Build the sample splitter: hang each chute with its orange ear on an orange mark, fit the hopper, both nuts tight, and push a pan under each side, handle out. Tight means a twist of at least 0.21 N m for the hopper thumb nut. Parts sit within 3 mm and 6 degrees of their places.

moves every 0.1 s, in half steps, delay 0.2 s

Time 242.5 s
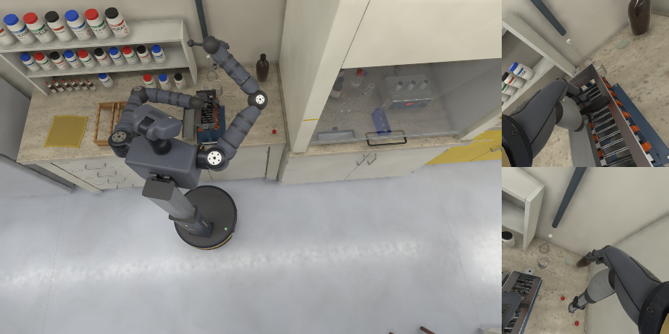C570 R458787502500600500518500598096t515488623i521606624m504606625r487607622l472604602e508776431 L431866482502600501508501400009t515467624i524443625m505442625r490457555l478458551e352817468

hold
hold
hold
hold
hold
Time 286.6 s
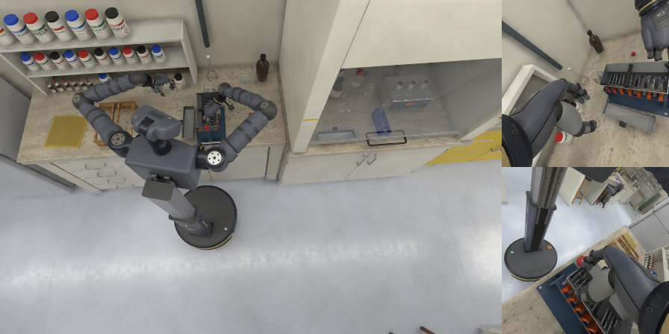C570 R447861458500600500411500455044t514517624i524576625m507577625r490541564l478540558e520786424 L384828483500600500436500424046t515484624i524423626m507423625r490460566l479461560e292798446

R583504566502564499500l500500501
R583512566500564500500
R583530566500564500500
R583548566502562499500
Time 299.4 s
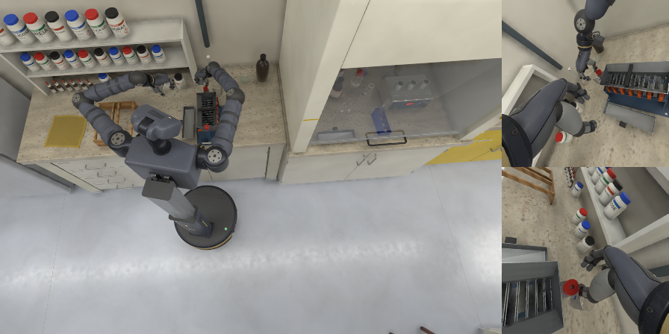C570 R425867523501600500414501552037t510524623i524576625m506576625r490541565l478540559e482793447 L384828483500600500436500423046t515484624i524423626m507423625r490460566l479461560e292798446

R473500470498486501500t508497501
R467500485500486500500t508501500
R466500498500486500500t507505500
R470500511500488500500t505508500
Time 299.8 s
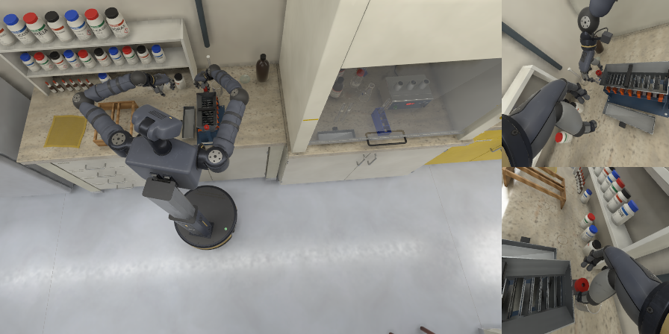C570 R424867516500600500410500544052t511509624i524576625m506576625r490540566l478539559e486792446 L384828483500600500436500424046t515484624i524423626m507423625r490460566l479461560e292798446

R477500522500488500500t502511500
R491500528500486500500t498513500
R503498531500486500500t494512499
R519502527500486500500
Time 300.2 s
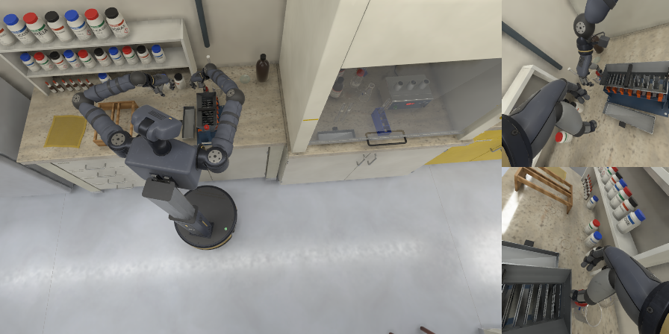C570 R418868517501600499407501536051t523510625i524576625m506576625r490540566l478539559e480795448 L384828483500600500436500424046t515484624i524423626m507423625r490460566l479461560e291798445

R530504517501486502500t490500500
R536504501501486502500t491496500 L505500502
R535502486500488500500t492492501 L506498499
R527502472500488500500t496489501
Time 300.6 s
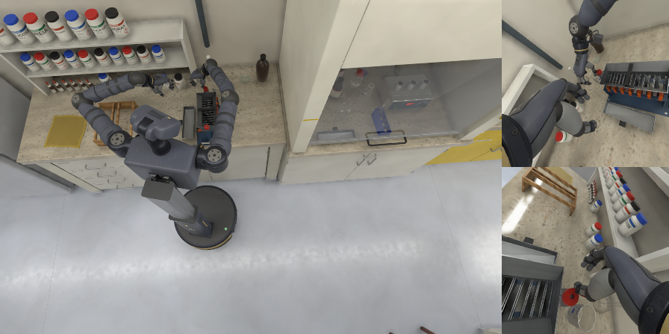C570 R419867522500600500404501528034t519526623i524576625m506576625r490540566l478539559e475800449 L383828483500600500436500423046t515484624i524423626m507423625r490460566l479461560e291798445

R514502463500486500500t501488502
R498500461500486500500t505490501
R482498466498486501500t509494501
R471498476498486501500t510499501 L497500497
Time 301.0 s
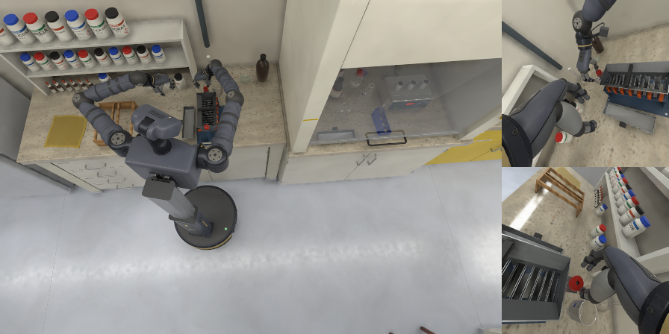C570 R425868519501600500402501519043t505518623i524576625m506576625r490540566l478539559e481799448 L384828483500600500436500424046t515484624i524423626m507423625r490460566l479461560e292798446

R466500487498486501500t509504501
R465500501500486500500t507508500 L496500500
R471500513500488500500t503511500
R480498524500488500500t498513500
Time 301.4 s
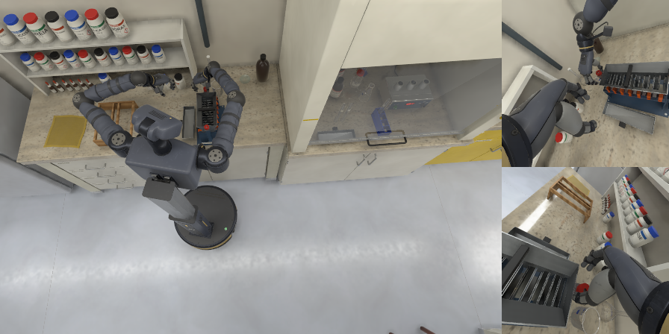C570 R421868514501600500401501510055t516506625i524576625m506576625r490540566l478539559e481799448 L384828483500600500436500424046t515484624i524423626m507423625r490460566l479461560e292798446

R494500529501486502500t495512500
R508500532501486502500t489508499
R522504525500486500500
R531504510500486500500t490497500
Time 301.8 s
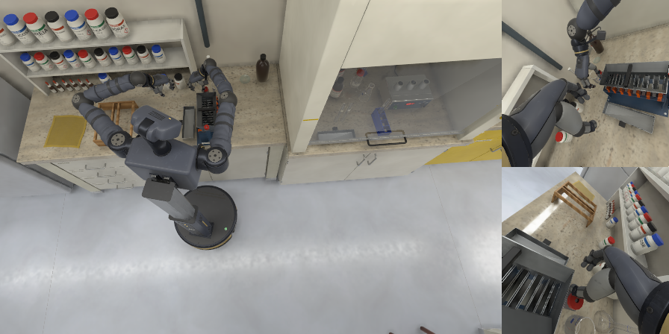C570 R417867517501600500400501502040t525521624i524576625m506576625r490540566l478539559e470803449 L384828482500600500436500423046t515484624i524423626m507423625r490460566l479461560e291798445

R534504493500486500500t492493501e505516498
R534502478500486500500t495490501 L505498498
R531500471500488500500t499488501 L505498498
R531500477t505488502
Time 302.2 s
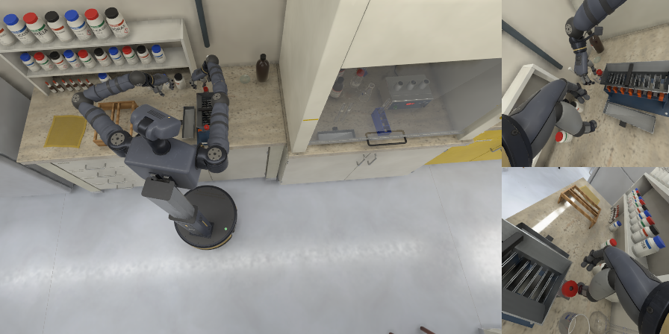C570 R421868520501600500400501493034t512527623i524576625m506576625r490540566l478539559e462807450 L383828483500600500436500423046t515484624i524423626m507423625r490460566l479461560e291798445

R530500489t510492502
R516498497499498503500t508498501
Rt504503500
hold
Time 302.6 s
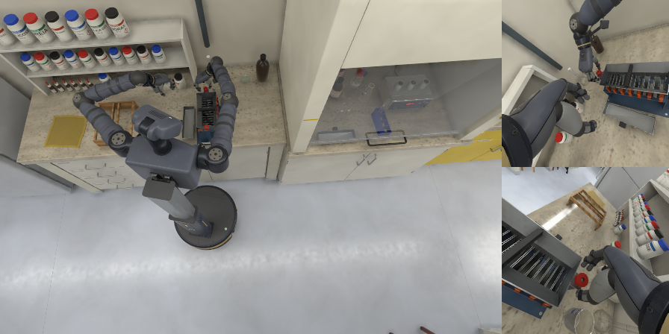C570 R428868516501600500401501488047t511514624i524576625m506576625r490540566l478539559e473806449 L384828483500600500436500424046t515484624i524423626m507423625r490460566l479461560e292798446

Rt500503500
hold
Rt500501500
hold
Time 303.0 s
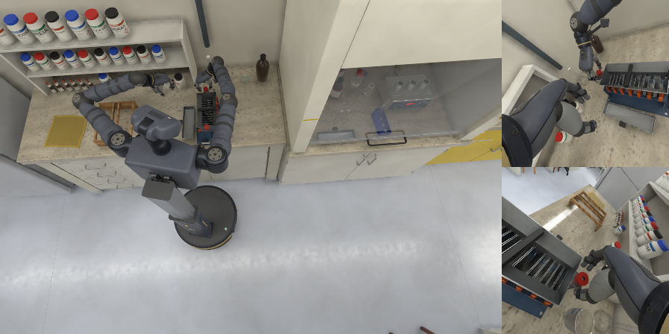C570 R428868516500600500401500487045t515516625i524576625m506576625r490540566l478539559e472807449 L384828483500600500436500424046t515484624i524423626m507423625r490460566l479461560e292798446

hold
R491502500502514499500
R482504499502530499500
R479502492500536500500
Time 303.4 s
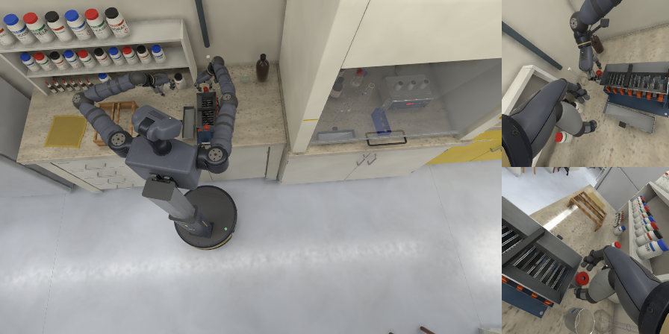C570 R428868516500600500401500487044t515517625i524576625m506576625r490540566l478539559e472807449 L384828483500600500436500424046t515484624i524423626m507423625r490460566l479461560e292798446

R475500485500536500500
R468500488501534502500t502504500
R462500500501534502500t502507499
R464498518500536500500t502510499
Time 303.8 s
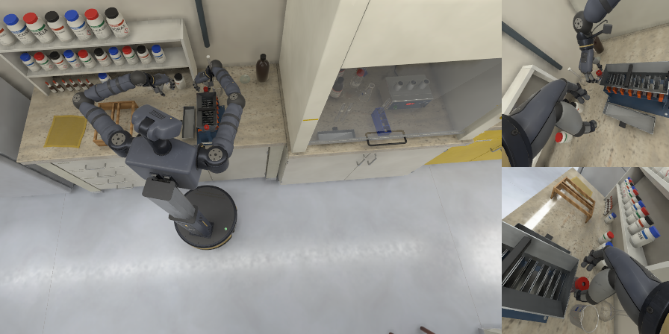C570 R424868515501600500401501511049t513512625i524576625m506576625r490540566l478539559e482803447 L384828483500600500436500424046t515484624i524423626m507423625r490460566l479461560e292798446

R472498535500534500500t499512499
R488500541501520502500t496513499
R509502538t493511499
R527502530502500499500t491506499
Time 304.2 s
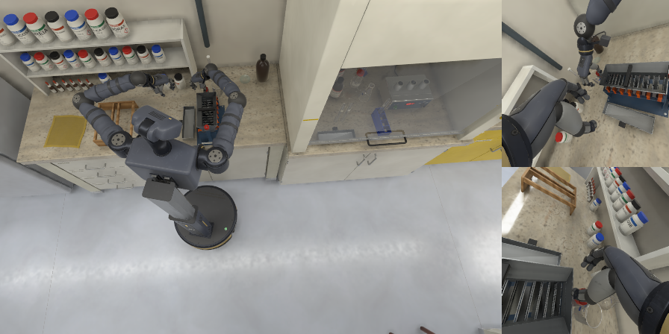C570 R418868517501600499407501536047t521513624i524576625m506576625r490540566l478539559e482800447 L384828482500600500436500424046t515484624i524423626m507423625r490460566l479461560e292798446

R534502517t492500500
R538502500t494495501
R533502485500500500500t497493501
R518502472t500490501
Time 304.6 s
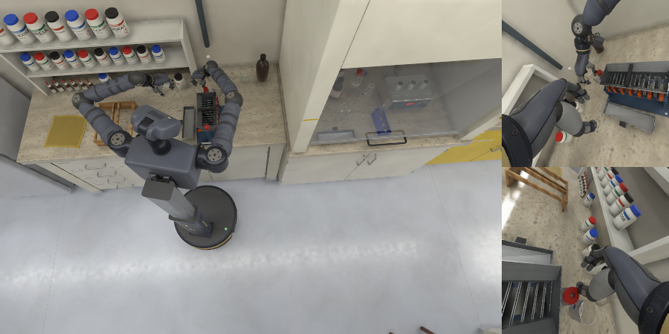C570 R421868523501600500408500539033t514527623i524576625m506576625r490540566l478539559e479802448 L384828483500600500436500423046t515484624i524423626m507423625r490460566l479461560e292798445

R504502465t503489501
R489500467t506491501
R476500471t509495501
R468500484t510500501
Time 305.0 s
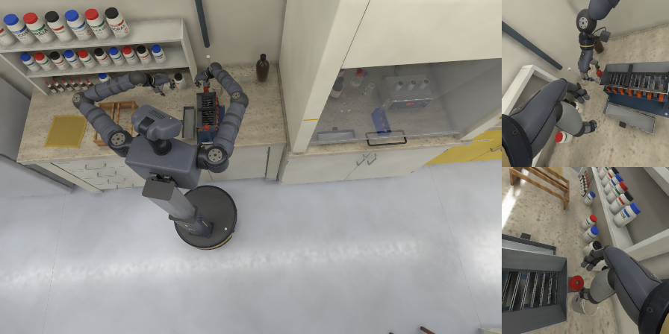C570 R425868519501600501408500539042t506518623i524576625m506576625r490540566l478539559e487800446 L384828483500600500436500424046t515484624i524423626m507423625r490460566l479461560e292798446

R464500499t509505501
R469500514t506508501 L496500500
R476500524t502511500
R493500532t498512500
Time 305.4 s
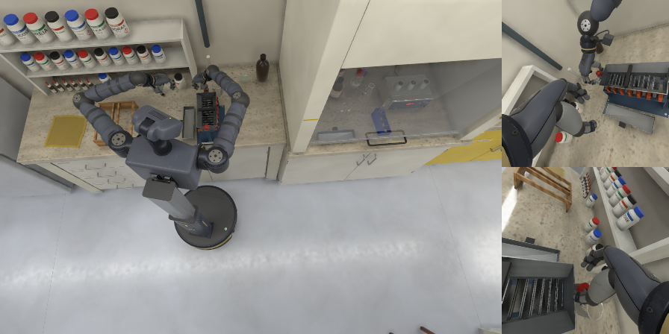C570 R422868516501600500408500539053t515508624i524576625m506576625r490540566l478539559e486798446 L384828483500600500436500424046t515484624i524423626m507423625r490460566l479461560e292798446

R507500534t495512499
R521500532
R531502525t488509499
R538502516t484506500
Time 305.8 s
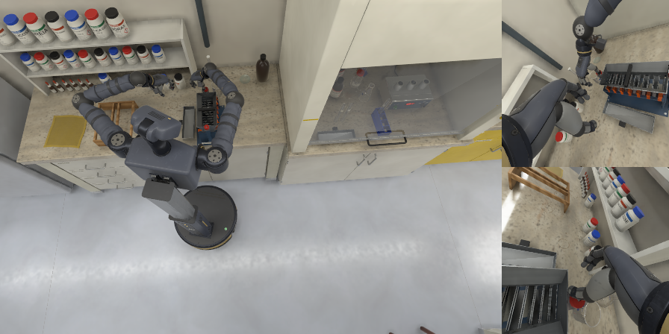C570 R418868520500600499408501539046t529514625i524576625m506576625r490540566l478539559e480801448 L384828482500600500436500423046t515484624i524423626m507423625r490460566l479461560e291798445

R539500504t481503500
R535500495t478498501
R531502486t476492501 L508502507
R538502487t476487502
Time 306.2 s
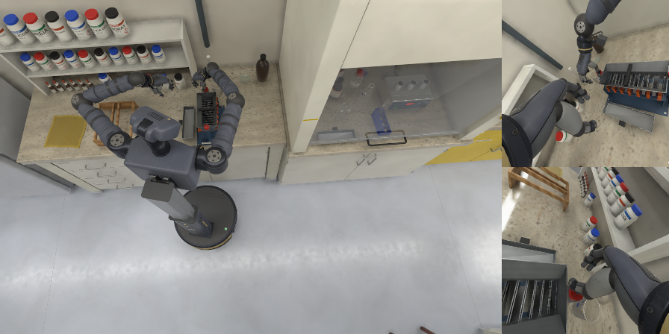C570 R421868519500600499408500539032t533528622i524576625m506576625r490540566l478539559e483801447 L383828482500600500436500423046t515484624i524423626m507423625r490460566l479461560e291798445

R545502493t474482501 L510500502
R543504502t472478500
Rt471473500
Rt475480497
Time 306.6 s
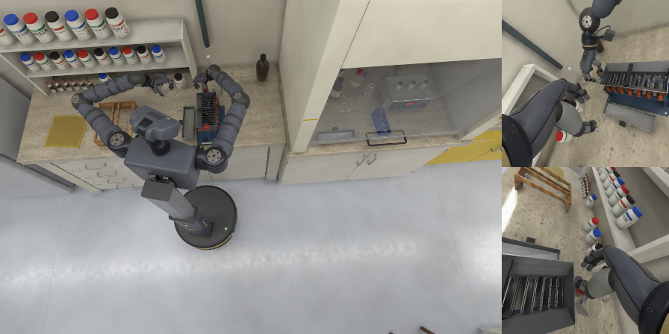C570 R424868515500600500408500539025t523536621i524576625m506576625r490540566l478539559e489798445 L383828482500600500436500423046t515484624i524423626m507423625r490460566l479461560e292798446

Rt505497501 L502502505
R493500499t517506503 L493500499
R489496494t518508503 L489498494
hold
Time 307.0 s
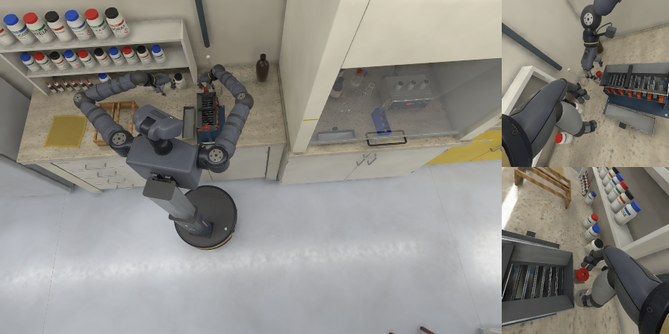C570 R430869517500600500408500539052t497509621i524576625m506576625r490540566l478539559e491799444 L385828484500600500435499424046t515484624i524423626m507423625r490460566l479461560e292798446

hold
R507502501
R505502502 L506502504
R501500502500492500500t501501499m501500500
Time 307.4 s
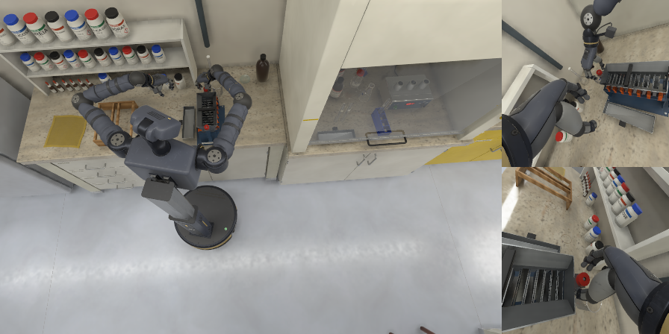C570 R428868516501600500408500539044t514516624i524576625m506576625r490540566l478539559e490799444 L383828482500600500436500423046t515484624i524423626m507423625r490460566l479461560e291798445

R499498498500480500500t501506499i500498500m500498500r500500499
R499500498500462500500t500503500r499500500 L497498497
R503502501500442500500t500503500r500501500l501500500
R503504501498438501500t500500501m500499501
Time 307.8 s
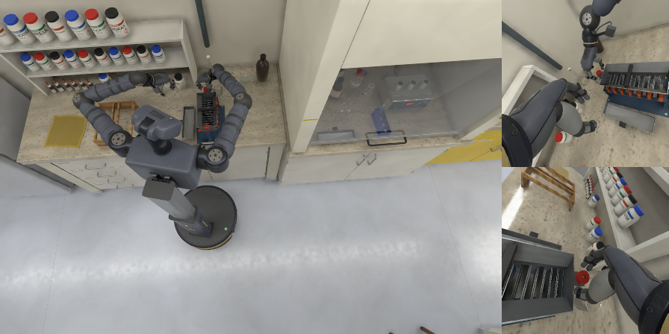C570 R428869516500600500405500533042t515519624i524575625m506575625r490540566l478539559e490800445 L384828483500600500436500424046t515484624i524423626m507423625r490460566l479461560e292798446

R503502501498450501500t500503500i500499500m500499500
R500500500500468500500t500500501
R499498498500486500500r500499500 L499500498
Rt500499500
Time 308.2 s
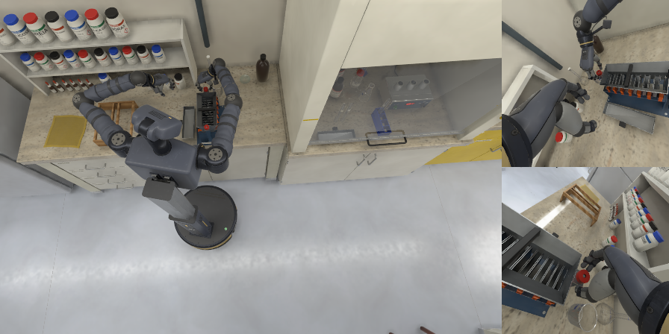C570 R429869517500600500400500494037t515521624i524574625m506574625r490541566l479539559e476807448 L384828483500600500436500423046t515484624i524423626m507423625r490460566l479461560e292798446

R504500498
hold
hold
hold
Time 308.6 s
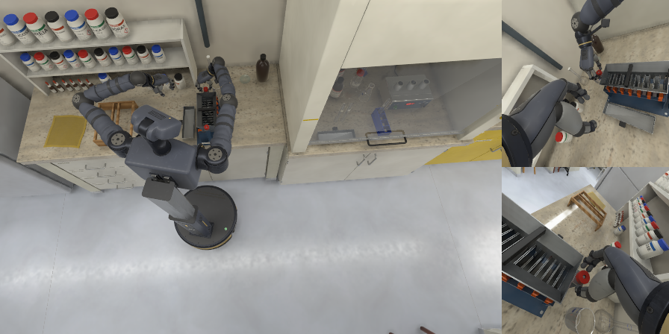C570 R429869516500600500401500487037t515521625i524573625m506573625r490540566l479539559e472808449 L384828483500600500436500423046t515484624i524423626m507423625r490460566l479461560e292798446

R498500501
hold
R500500500
hold
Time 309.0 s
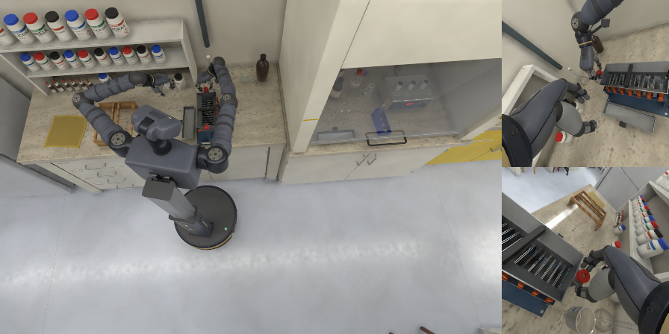C570 R429869517500600500401500487037t515521624i524573625m506573625r490540566l479539559e472808449 L384828483500600500436500424046t515484624i524423626m507423625r490460566l479461560e292798446

hold
R497498497t500504500i500498501m501498501
R493498494t500505500i500496501m501496501
Rt500505500i500495500m500495500
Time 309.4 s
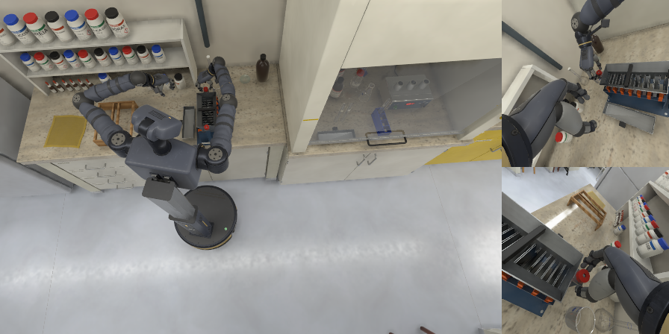C570 R429869517500600500401500487037t515521624i524573625m506573625r490540566l479539559e471808449 L384828483500600500436500423046t515484624i524423626m507423625r490460566l479461560e292798446

Rt500499500i500493500m500494500
Rt500499500i500494500m500494500
R497500499500504500500i500494500m500495500
R498500501500520500500i500494500m500494500
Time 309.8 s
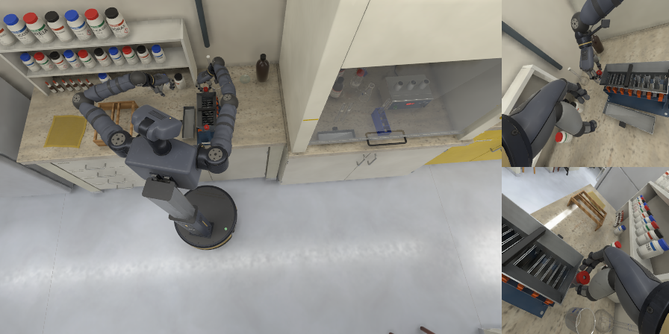C570 R428869516500600500401500487028t515523625i524566626m506567626r490540566l479539559e473808449 L384828483500600500436500423046t515484624i524423626m507423625r490460566l479461560e292798446

R500498500500540500500i500494500m500494500
R504498498500552500500i500494500m500497500
R504498498502558499500t501510498i499497499m500497498
R504500500502562499500t501518496i498494497m499492496r500500497l500500498
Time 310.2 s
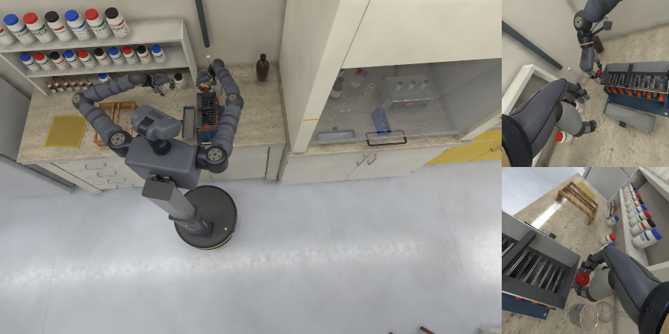C570 R427869516500600499400500502024t515522625i524560626m507562626r490540566l479539559e480806448 L384828483500600500436500423046t515484624i524423626m507423625r490460566l479461560e291798446

R503500501501564502500t502523494i498491495m499488494
R503498501501562502500t502520494i498489495r500500497l501500497
R503498501500560500500i498490496r500500497
R499498498500552500500r500500497l501501498e466410502
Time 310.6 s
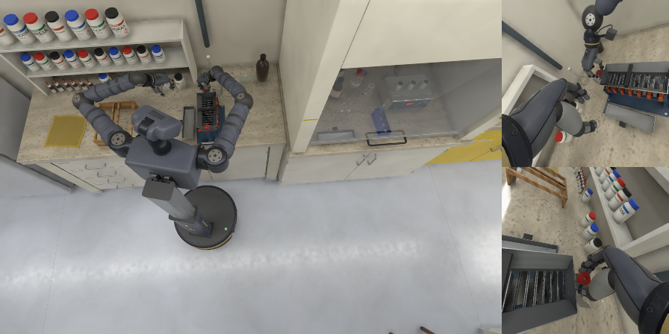C570 R428869516500600500413500550020t515526624i524559625m506563626r490540563l479539557e492798444 L384828483500600500436500423046t515484624i524423626m507423625r490460566l479461560e291798445

R498500496500546500500t502519495m499487494r500500497l500500498e426390505
R502498499500534500500
R504498500r500500497l500500498
hold
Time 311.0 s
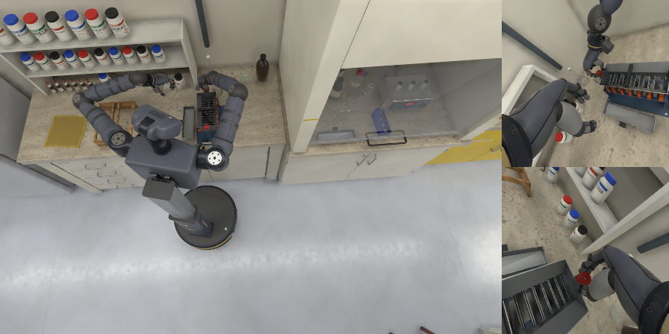C570 R427869516499600500436500577020t514526624i523559625m506563626r491540560l479539554e485780444 L384828483500600500436500424046t515484624i524423626m507423625r490460566l479461560e291798446

hold
Rr499501499l500501499
R504498498
hold
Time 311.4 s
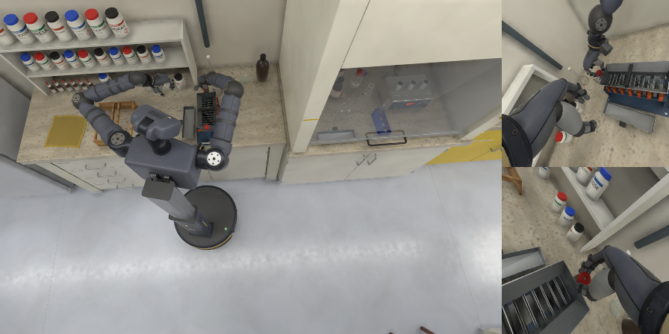C570 R428869516499600500439500580020t515526624i523559625m506563626r491540558l479540553e481775444 L384828483500600500436500423046t515484624i524423626m507423625r490460566l479461560e291798445

Rr500501499l500501499
Rt501517495i499491497
R502498499t501508498i499495499m500494498
R500498500t500499500i499500500m500500501r500499501l500499501
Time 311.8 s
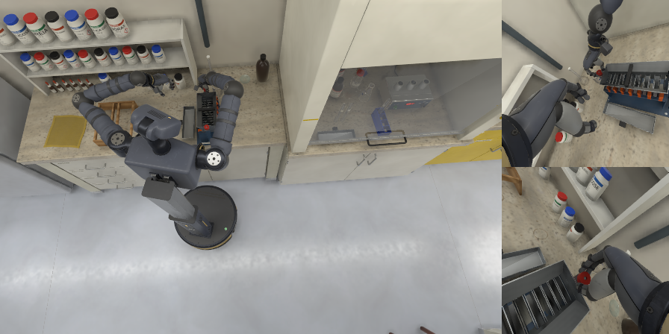C570 R428869516499600500439500580020t515526624i523559625m506563626r490541557l478541552e481775444 L384828483500600500436500423046t515484624i524423626m507423625r490460566l479461560e291798445

R497498499501494497500t500498500i500502500m500502500
R497500499499484498500t500498500i500503499m500503499
R500502500500466500500t500497500i500504500m500504499
R503502501500444500500t500493500i500511500m500509500r500500502l501500502
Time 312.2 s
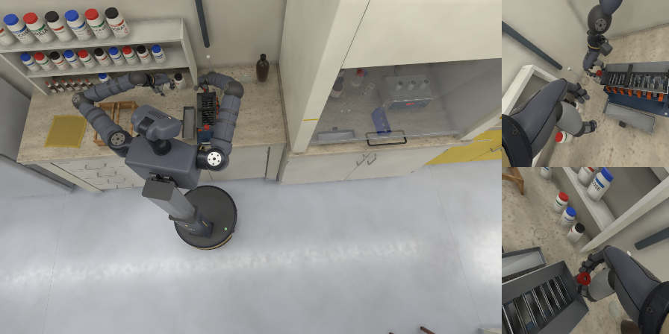C570 R427869516500600500437500578024t515524624i523561625m506565626r490540558l478540552e481775444 L384828483500600500436500424046t515484624i524423626m507423625r490460566l479461560e291798445

R505500502500426500500t500495500m500507500r500499503
R505500502500416500500t500499500r500501504l501499505
R502500499500416500500t500502500m500500499r500500504l500499504
R498500496500422500500r500500502l500499504
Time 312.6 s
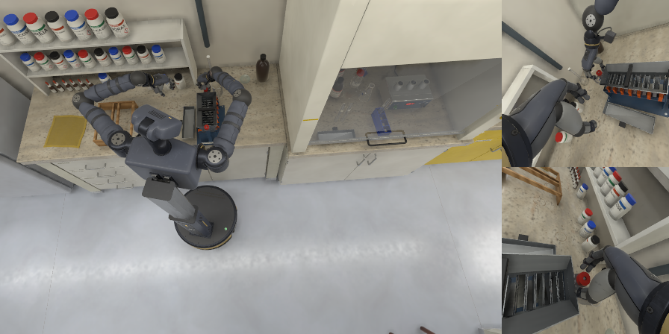C570 R428869516501600500410501544039t515518624i523571625m506573626r490539560l479540554e489792445 L384828483500600500436500423046t515484624i524423626m507423625r490460566l479461560e291798445

R497500497500438500500r500500502
R498500496500458500500r500500502
R501498497499476498500
R504500498r500500502
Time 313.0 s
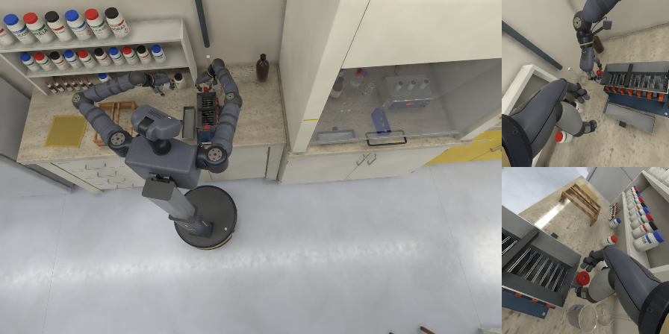C570 R428869516500600500400500494037t515520624i524572625m506573625r490540564l478539559e478804448 L384828483500600500436500423046t515484624i524423626m507423625r490460566l479461560e291798446

hold
hold
hold
R501498502503500501500t500505500i500496500m500496500
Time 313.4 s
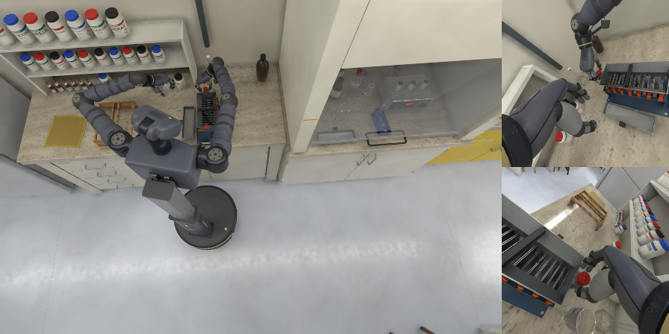C570 R428869516501600500401501487037t515520624i524572625m506573625r490540566l479539559e472806449 L384828483500600500436500424046t515484624i524423626m507423625r490460566l479461560e291798445

R502498504
Ri500496500m500496500
Rt500501500i500496500m500496500
Rt500499500i500496500m500496500
Ri500496500m500496500
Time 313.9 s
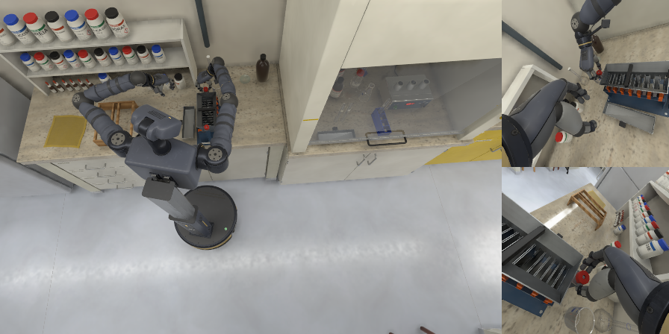C570 R428869516500600501401500487030t515524624i524569625m506569625r490540566l479539559e472806449 L384828483500600500436500423046t515484624i524423626m507423625r490460566l479461560e291798445

Ri500496500m500496500
R500500500500504500500i500496500m500496500
R500500500500522500500i500496500m500495500
R503500501500540500500t500502500i500501500m501500500
